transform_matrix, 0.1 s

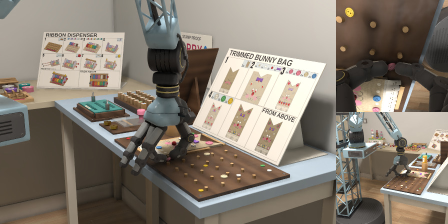R 520 -184 8, 1 1 -100, -99 12 -1, 11, tips 0 -19 158, 30 117 164, 0 15 160, -30 117 164. Base. Camera -202 -1001 426, 64 72 -26, 75 -66 0
matrix: -0.120 -0.993 0.008 0.520 -0.993 0.120 0.006 -0.184 -0.007 -0.008 -1.000 0.008; gripper: 0.011; thumb: 0.000 -0.019 0.158; index: 0.030 0.117 0.164; middle: 0.000 0.015 0.160; ring: -0.030 0.117 0.164
base: 0.000 0.000 0.000

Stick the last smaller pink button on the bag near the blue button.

matrix: -0.120 -0.993 0.008 0.520 -0.993 0.120 0.006 -0.184 -0.007 -0.008 -1.000 0.010; gripper: 0.014; thumb: 0.000 -0.021 0.158; index: 0.030 0.117 0.163; middle: 0.000 0.017 0.160; ring: -0.030 0.117 0.163
